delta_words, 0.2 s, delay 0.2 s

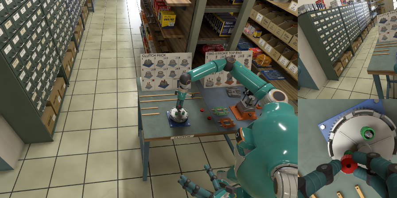R 242 901 867, -1 100 1, -25 1 -97, 13, tips 0 -16 145, 12 14 146, -12 15 146. L 202 674 291, -55 7 83, 79 36 50, 126, tips 0 75 145, 12 -74 147, -12 -74 147. Base. Camera 1011, 3 70 72, 100 -4 0

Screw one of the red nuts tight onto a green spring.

R right 3 down 1 near 1 cw 50 tipleft 1 close 13t500513495i500489497m500490497 L right 0 B500500500
